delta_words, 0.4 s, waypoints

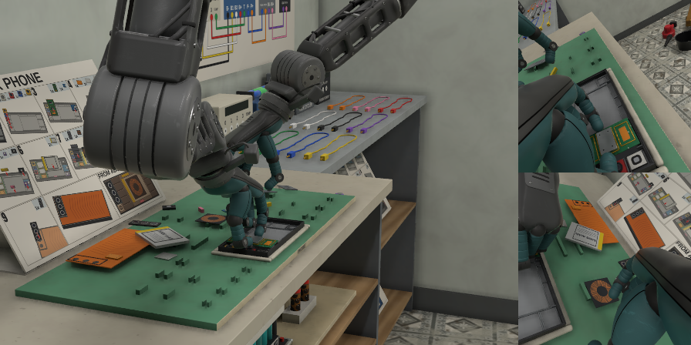R -19 358 1331, 4 99 -12, -94 0 -33, 34, tips 16 12 114, 15 78 111, 6 43 74, -10 40 66. L -11 402 1171, 15 99 -6, -36 0 -93, 17, tips 17 -24 107, 18 -68 108, 7 -45 64, -11 -42 57. Base. Camera 419, 0 24 97, 100 1 0

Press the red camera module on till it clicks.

R left 12 down 16 away 20 tipaway 3 cw 41 close 13t501511492i502492497m500500500r500500500 L right 0 tipaway 0 close 15t500496499i500504499m500500500r500500500 B500500500
